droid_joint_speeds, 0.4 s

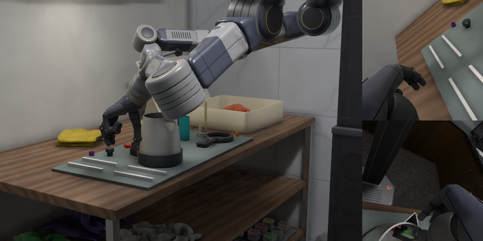R joints 0 74 -74 55 104 -101 -99, 432 51 176, 0 0 -100, -91 42 0, 4, tips 15 33 125, 15 61 126, 7 43 74, -10 40 66, -21 39 59. L joints 79 64 -105 119 31 -65 52, 439 253 122, 1 0 -100, -100 -4 -1, 69, tips 15 -5 124, 23 -89 125, 6 -89 125, -10 -41 66, -22 -39 60. Torso joints 675. Base. Camera -445 1311 456, 54 -82 -20, -83 -55 -1

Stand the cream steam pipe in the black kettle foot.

[0.27, -0.02, 0.06, 0.20, -0.01, -0.01, 0.18, 0.84, 0.000, -0.019, 0.001, -0.002, 0.016, 0.000, 0.000, 0.000, 0.000, 0.000, 0.000, 0.000, 0.000, 0.000, 0.000, -0.01, 0.00, 0.00, 0.00, -0.01, -0.01, 0.01, 0.28, 0.000, 0.000, 0.000, 0.000, 0.000, 0.000, 0.000, 0.000, 0.000, 0.000, 0.000, 0.000, 0.000, 0.000, 0.000, 0.000, 0.000, 0.000, 0.000]
